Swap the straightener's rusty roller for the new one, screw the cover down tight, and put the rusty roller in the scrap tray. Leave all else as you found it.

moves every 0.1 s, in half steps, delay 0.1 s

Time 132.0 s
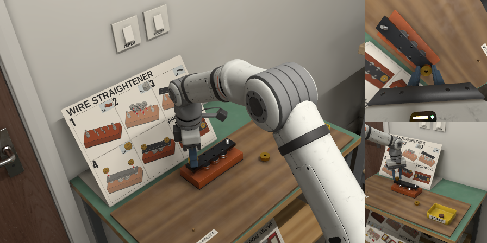C535 R490688466501600500494500400029e531592392

R498502502500612502500
R498502502500612502500
R498502504500610500500
R498502504500610502500
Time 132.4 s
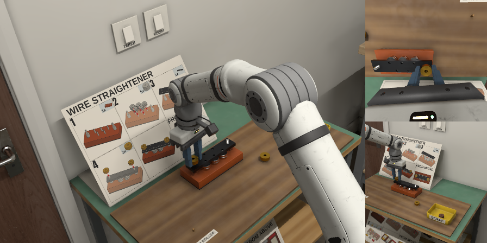C535 R490688466501600500423500436029e531592392

R498502504500610502500
R498502504500612502500
R500502504500612502500
R500502504500610502500
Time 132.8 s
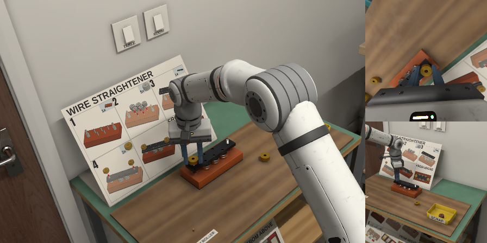C535 R490688466500600499401501511029e531592392

R500502504500610502500
R500502504500612502500
R500502504500612500500
R502502504500610500500
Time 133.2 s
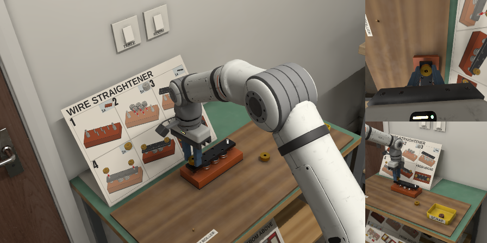C535 R490688466500600499439501579029e531592392

R502502504502610500500
R502502504502610500500
R502502502500610500500
R502502502500604500510
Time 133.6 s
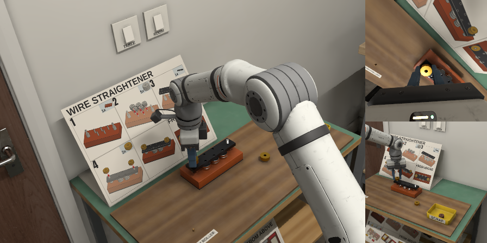C535 R490688466499600500514500599029e531592392

R502502502500566500508
R502502502500526500500
hold
R500500500502492500500
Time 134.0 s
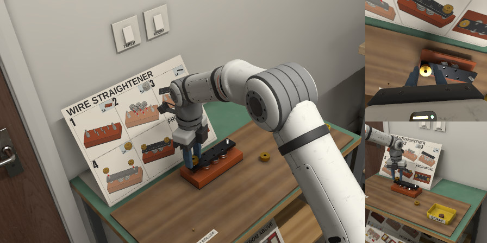C535 R490689467499600500552500585037e531592392

R500500500502454500500
R500498498500414500500
R500498500500394500500
R500498500500392500500
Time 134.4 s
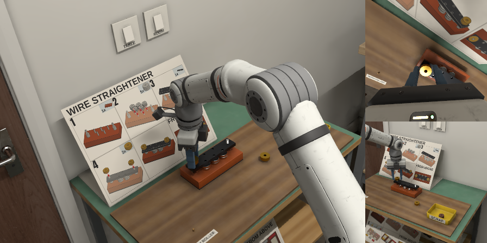C535 R490689467499600500513500599037e531592392

R500500500500390500500
R500500500500390500500
R500500500500390500500
R502500500500390500500
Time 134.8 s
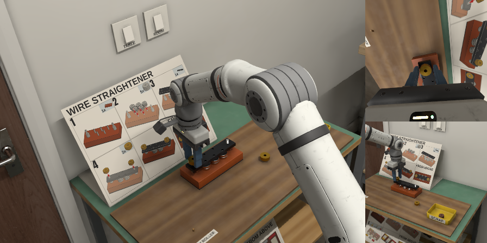C535 R490689467499600499437500578037e531592393

R502500498502390500500
R500500500502390500500
R500498500500390498500
R500500500500390498500
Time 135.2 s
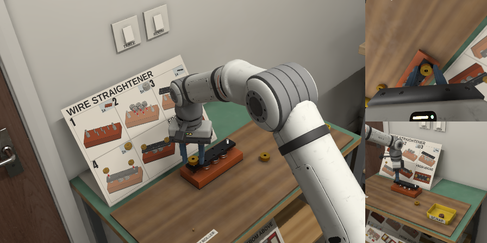C535 R490689467500600500400500509037e531592392

R500500500500390500500
R500498498500390500500
R500498500500390500500
R500500500500390500500
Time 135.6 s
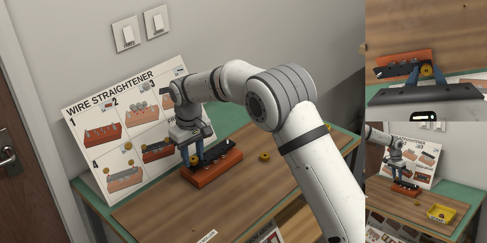C535 R490689467500600499425500434037e531592393

R502500500502392500500
R502500500502392500500
R500498500500390500500
R500498500500390500500
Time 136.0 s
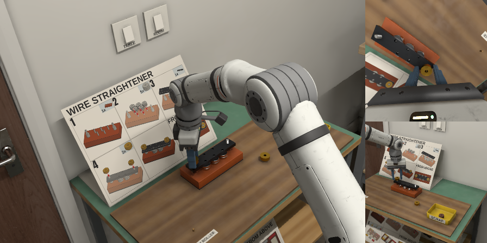C535 R490689467500600500495500400037e531592392

R500500500502390500500
R500500500502390500500
R500498500500390498500
R500498500500390498500
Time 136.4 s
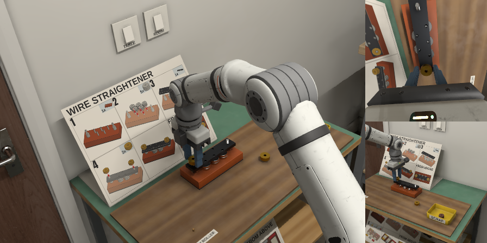C535 R490689467500600500569500428037e531592392

R500500500500390500500
R500500500500398500500
R500500500500436500500
R500500500500476502500
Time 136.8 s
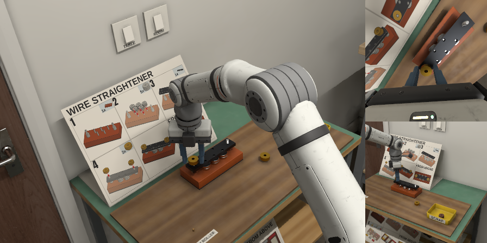C535 R490689467500600500600500494037e531592392

hold
R500498500500500500500
R500498500
R500500500500500500485
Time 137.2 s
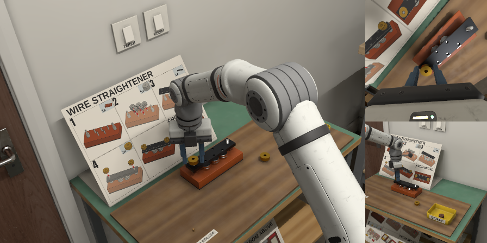C535 R490688467500600500600500499037e531592392

hold
hold
hold
R500498500500508500500
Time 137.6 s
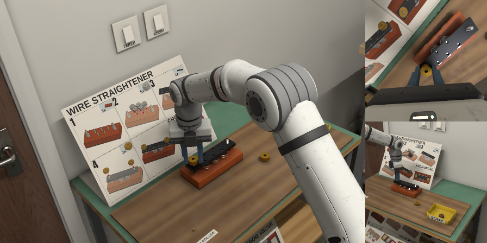C535 R490689467500600500600500499029e531592392

R500500500500544500500
R500500500500584500490
R500500500500606500500
R500500500500610500500
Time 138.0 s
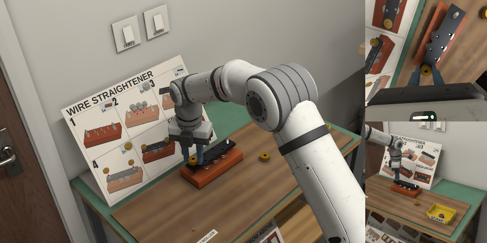C535 R490689467500600500591500459029e531592392

R500500500500610500500
R498500500500610500500
R498500500500610500500
R498500500500610500500
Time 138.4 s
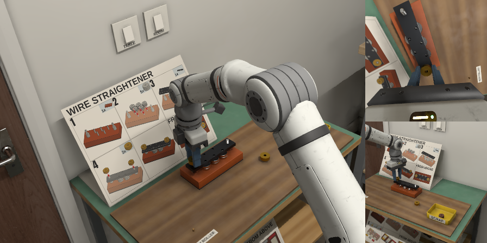C535 R490689467501600500533500406029e531592392

R498500500500610502500
R498500502500610502500
R498500502500610502500
R498500502500610500500
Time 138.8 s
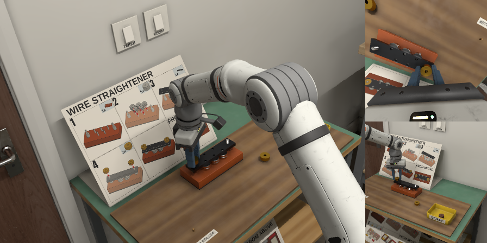C535 R490689466501600500455500411029e531592392

R498500504500610502500
R498500504500610502500
R498500504500610502500
R498500504500610502500
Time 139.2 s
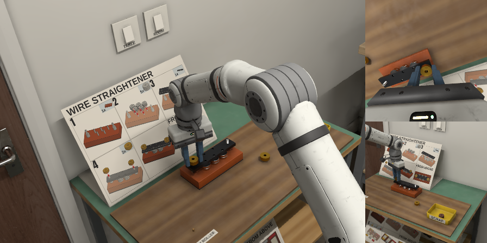C535 R490689466501600499404501471029e531592392

R500500504500610502500
R500500504500610502500
R500500504500610502500
R500500504500610500500
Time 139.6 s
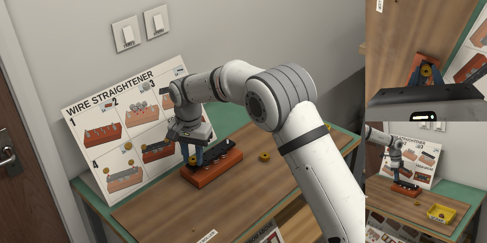C535 R490689466500600499413500549029e531592392

R502500504500610500500
R502500504500610500500
R502500504500610500500
R502500504502610500500
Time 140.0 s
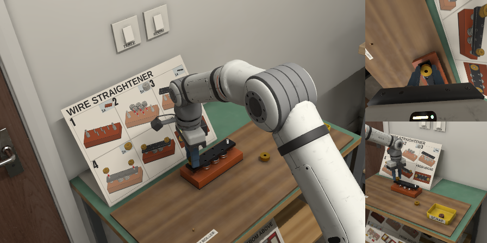C535 R490689466500600499475501597029e531592393

R502500502500610500500
R502500502500604500510
R502500502500566500508
R502500502500524500500
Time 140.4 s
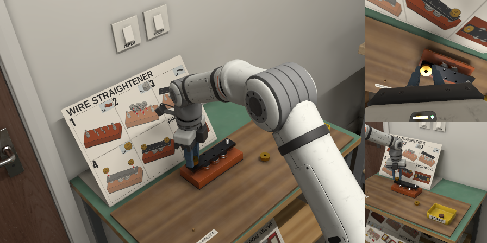C535 R490689467499600500548500588029e531592392

hold
R500498498500492500500
R500498498500456500500
R500500500502416500500
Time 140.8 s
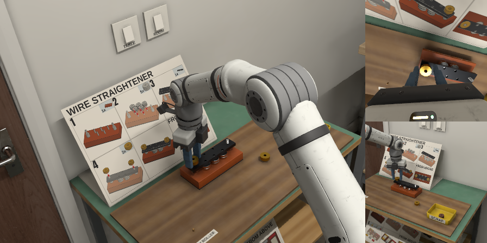C535 R490689467499600500547501588037e531592392

R500500500502394500500
R500500500500390500500
R500498500500390500500
R502500500500390500500
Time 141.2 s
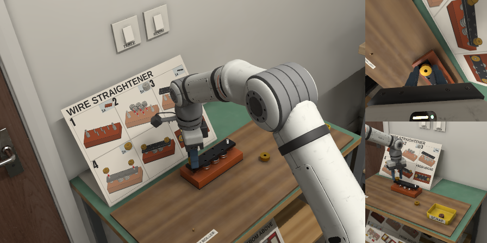C535 R490689467499600500473500596037e531592392

R502500498500390500500
R500500500500390498500
R500500500502390498500
R500500500500390500500
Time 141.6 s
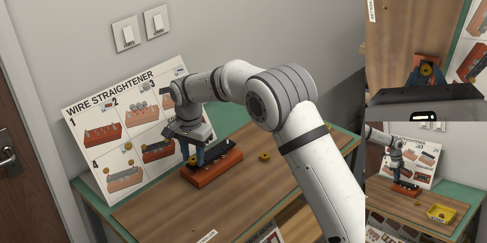C535 R490689467500600499412500547037e531592393

R500498500500390500500
R500500500500390500500
R500500498500390500500
R502500500500390500500
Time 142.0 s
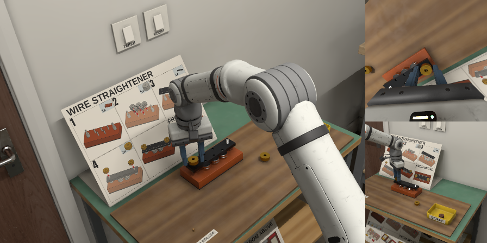C535 R490689467500600499405500469037e531592393

R502498500500390500500
R500500500502390500500
R500500500502390500500
R500500500500390498500
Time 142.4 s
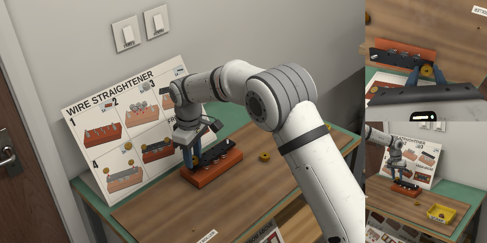C535 R490689467500600500457500410037e531592392

R500498500500392498500
R500500500500390500500
R500500500500390500500
R500500500500390500500
